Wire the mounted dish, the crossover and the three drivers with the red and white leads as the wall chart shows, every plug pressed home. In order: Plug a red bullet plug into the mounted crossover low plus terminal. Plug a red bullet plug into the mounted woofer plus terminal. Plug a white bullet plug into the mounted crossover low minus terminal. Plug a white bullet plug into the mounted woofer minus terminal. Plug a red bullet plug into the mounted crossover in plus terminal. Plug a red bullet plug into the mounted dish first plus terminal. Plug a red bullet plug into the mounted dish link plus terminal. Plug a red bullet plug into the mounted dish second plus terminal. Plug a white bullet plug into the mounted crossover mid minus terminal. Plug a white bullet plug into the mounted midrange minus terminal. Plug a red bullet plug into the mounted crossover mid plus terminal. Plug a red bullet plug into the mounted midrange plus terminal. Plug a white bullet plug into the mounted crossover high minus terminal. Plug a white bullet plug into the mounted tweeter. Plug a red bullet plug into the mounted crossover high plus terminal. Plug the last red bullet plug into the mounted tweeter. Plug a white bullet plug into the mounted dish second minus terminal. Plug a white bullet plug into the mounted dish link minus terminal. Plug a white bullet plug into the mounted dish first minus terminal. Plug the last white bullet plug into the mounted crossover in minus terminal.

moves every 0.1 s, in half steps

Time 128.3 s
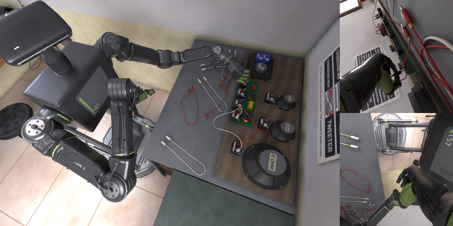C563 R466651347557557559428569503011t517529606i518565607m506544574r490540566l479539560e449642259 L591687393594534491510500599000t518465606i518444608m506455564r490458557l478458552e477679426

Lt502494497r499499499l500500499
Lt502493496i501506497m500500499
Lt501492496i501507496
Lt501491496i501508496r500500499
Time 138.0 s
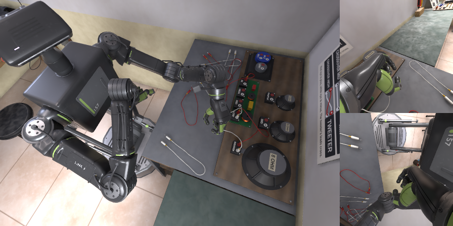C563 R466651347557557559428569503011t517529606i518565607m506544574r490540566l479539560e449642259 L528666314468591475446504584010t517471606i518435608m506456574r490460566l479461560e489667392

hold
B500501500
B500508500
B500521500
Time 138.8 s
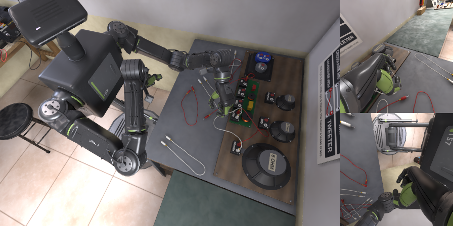C563 R475651369557557559428569502011t517529606i518565607m506544574r490540566l479539560e456641278 L536666335468591475446504584010t517471606i518435608m506456574r490460566l479461560e496668410

B500551500
B500543499
B500531500
B500517500
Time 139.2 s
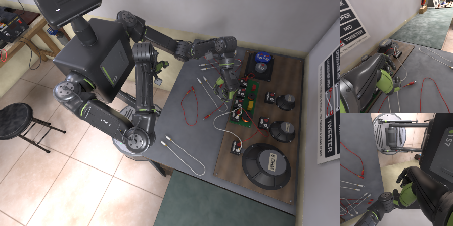C563 R481651384557558559428569502011t517529606i518565607m506544574r490540566l479539560e462642295 L542666351468591475447505584010t517471606i518435608m506456574r490460566l479461560e503667427

hold
hold
hold
hold
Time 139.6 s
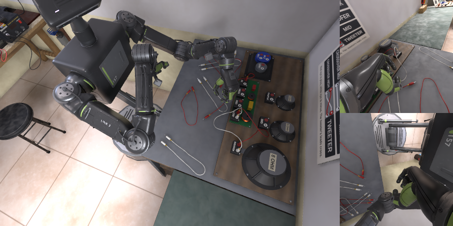C563 R480651383557557559428569503011t517529606i518565607m506544574r490540566l479539560e463642296 L542666349468591475447504585010t517471606i518435608m506456574r490460566l479461560e503667428

hold
hold
hold
hold
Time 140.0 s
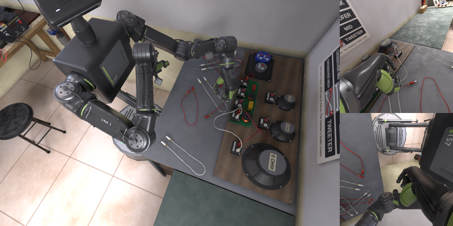C563 R481651384557557559428569503011t517529606i518565607m506544574r490540566l479539560e463642296 L542666350468591475447504584010t517471606i518435608m506456574r490460566l479461560e503667428

L497522501
L500550506
L500582511500498500500
L500596511
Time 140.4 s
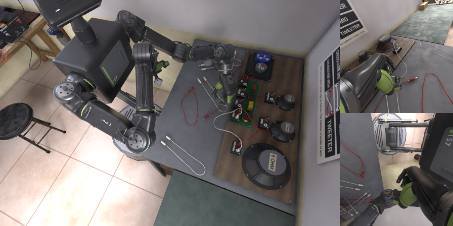C563 R481651384557557559428569503011t517529606i518565607m506544574r490540566l479539560e463642296 L542679352468591475446504584010t517471606i518435608m506456574r490460566l479461560e500673430

L499582508
L499554504
L497526501
L497510501
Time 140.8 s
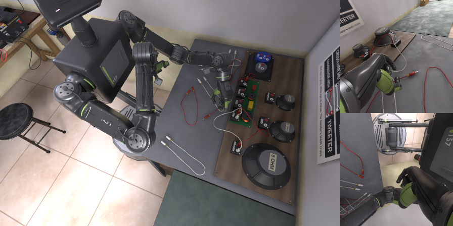C563 R481651384557557559428569503011t517529606i518565607m506544574r490540566l479539560e463642296 L543690352468591475446504584010t517471606i518435608m506456574r490460566l479461560e496679433

hold
hold
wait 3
L480514485500498500500
L463532470500496500500
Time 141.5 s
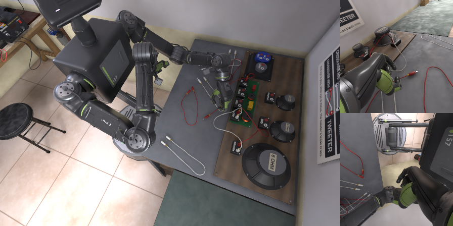C563 R481651384557557559428569503011t517529606i518565607m506544574r490540566l479539560e463642296 L541691352468591474445504584010t517471606i518435608m506456574r490460566l479461560e495680433

L454540464
L457538468501498498500e479522498
L470538477e490510509
L485536490e496506511
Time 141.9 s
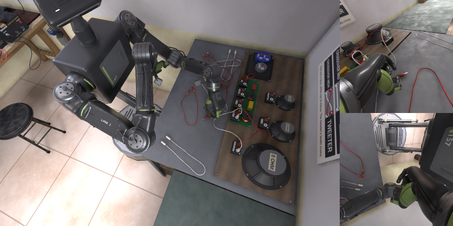C563 R481651384557557559428569503011t517529606i518565607m506544574r490540566l479539560e463642296 L533700345469592474444504583010t517471606i518435608m506456574r490460566l479461560e491685433

L494530498
L496522500t500495500i500506499
L497512501
L497512501i500505500
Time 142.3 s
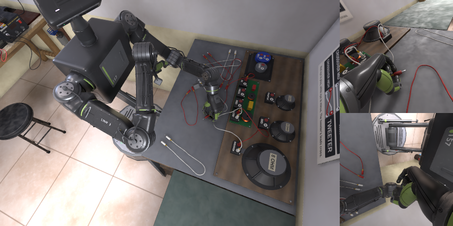C563 R480651384557557559428569503011t517529606i518565607m506544574r490540566l479539560e463642296 L533704344469591474444505583005t518468605i518439608m507456574r490460566l479461560e490686434

L500512500i501505500
Li500505500
Lt499499501i501505500
Lt499501501i500501500
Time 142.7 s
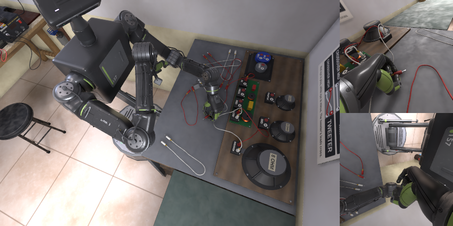C563 R480651384557557559428569503011t517529606i518565607m506544574r490540566l479539560e463642296 L533704344469591474444505583001t519466605i519444608m507456574r490460566l479461560e490686434

Lt499497499i500503498m500500498r500499498l500499499
Lt499494498i501505497m500500497r500500497l501500497
Lt499493497i501506496m500500497l501500497
Lt499493498i501508497m500500497r500500497l501500497
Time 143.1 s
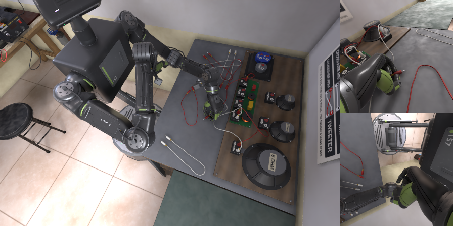C563 R481651384557557559428569503011t517529606i518565607m506544574r490540566l479539560e463642296 L533704344469592474444505583000t519465604i519444607m507456571r491460564l479461557e490686434

L499506502m500500497r500500497l501500497
L506494507495508502500m500500497
L516478515488516502500m500500497r499500497l500500498
L541446532483524495500
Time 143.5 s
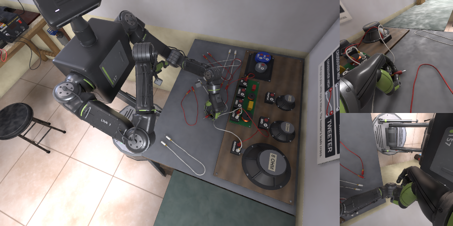C563 R481651383557557559428569503011t517529606i518565607m506544574r490540566l479539560e463642296 L535703345467590472449507585000t518465606i519445608m507456568r490460560l480461554e491685434

L562420544477526487500t500495497i501504497m500500497r500499497l500499498
L576412557482522475500t501496498i501504498m500500497
L584418564487514467500t501495497m500500497r500499498l500499498
L587426568494508461500t501496498m500499498
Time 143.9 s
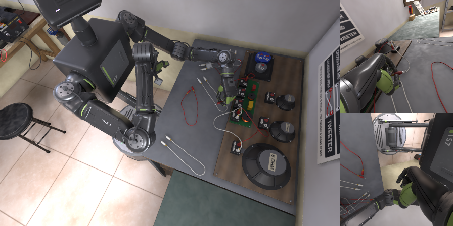C563 R481651384557557559428569503011t517529606i518565607m506544574r490540566l479539560e463642296 L551686357477591465466526590000t518465606i519445608m507456564r490459557l479460552e499675438

L587436572500504457500t500497498i500503498r499499499l500499499
L585442578504500454500r499498500l500499500
L583448583506496453500m500500501
L583454588509494450500r500499500
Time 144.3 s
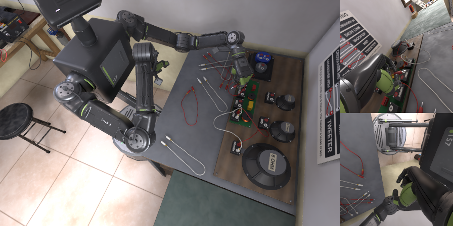C563 R481651384557557559428569503011t517529606i518565607m506544574r490540566l479539560e463642296 L570674373508594467476534591000t518465605i519444608m507455563r490458557l478459551e504667445

L583462589515494448500
L580468591517494448500
L578474596519492447500
L574480599520490445500
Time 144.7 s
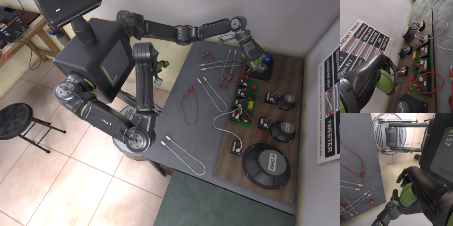C563 R481651384557557559428569503011t517529606i518565607m506544574r490540566l479539560e463642296 L590667394544587478484531594000t518465605i519444608m507455564r490458557l478459552e505662454

L572486600522490446500
L571494602525490448500
L569500601529490449500t501496498i501504498
L565508602534490449500t501495498i501505498m500500499
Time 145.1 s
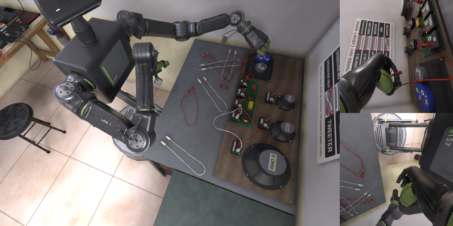C563 R481651384557557559428569503011t517529606i518565607m506544574r490540566l479539560e463642296 L607665417575566497487519597000t518465605i519444608m507455564r490458557l478459552e502662462

L560514598535490451500t501494497i501506497r500499499
L543516569529492464500t500493497
L525512540522496479500t500492496i501507496
L508506516513498490500l500500499
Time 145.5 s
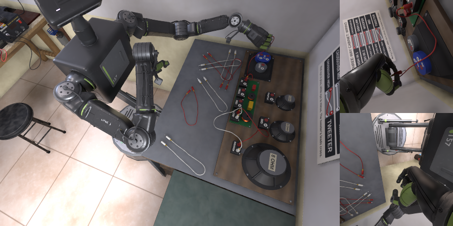C563 R481651384557557559428569503011t517529606i518565607m506544574r490540566l479539560e463642296 L618668433590543513485502599000t518465606i519445608m507455563r490457556l478459551e501663464

L502500505506498496500t501494497i501506497
Lt501496498i501504499
Ll500500501
Lt500496498m500500501r500501501
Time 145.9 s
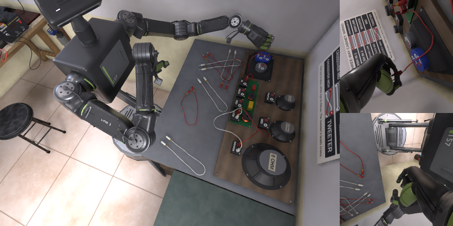C563 R481651384557557559428569503011t517529606i518565607m506544574r490540566l479539560e463642296 L619669434590541515484500599000t519465606i519444609m507455563r490457556l478459551e501663464

Ll501500501
hold
hold
hold
